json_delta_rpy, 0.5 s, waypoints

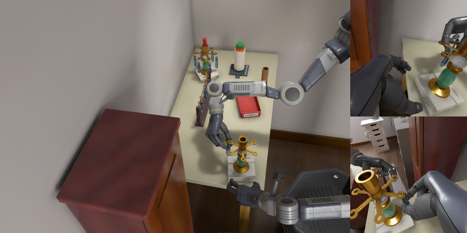R 587 9 130, -48 49 -73, 72 70 0, 1, tips 15 35 125, 16 57 125, 6 44 68, -10 41 61, -22 40 55. L 548 156 72, -4 -77 -64, -99 12 -9, 76, tips 15 -1 125, 24 -92 126, 6 -92 125, -10 -40 66, -21 -39 60. Base. Camera 724 829 1215, 5 -68 -73, -99 5 -11

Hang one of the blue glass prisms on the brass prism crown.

{"right": {"position": {"x": -0.2, "y": -0.6, "z": -6.1}, "grip": 0.00, "thumb": {"thumb_x": 0.5, "thumb_y": 5.0, "thumb_z": -1.2}, "index": {"index_x": 0.7, "index_y": -5.2, "index_z": -1.6}, "middle": {"middle_x": 0.0, "middle_y": -0.1, "middle_z": -0.2}, "ring": {"ring_x": 0.0, "ring_y": 0.1, "ring_z": -0.2}, "little": {"little_x": 0.5, "little_y": -0.8, "little_z": 0.7}}, "left": {"position": {"x": 0.2, "y": -0.2, "z": -0.1}, "thumb": {"thumb_x": 0.0, "thumb_y": 0.3, "thumb_z": 0.0}, "index": {"index_x": -0.1, "index_y": 0.6, "index_z": 0.0}, "middle": {"middle_x": 0.3, "middle_y": 0.0, "middle_z": 0.1}, "ring": {"ring_x": -0.1, "ring_y": -0.1, "ring_z": -0.1}, "little": {"little_x": 0.3, "little_y": 0.1, "little_z": 0.1}}}
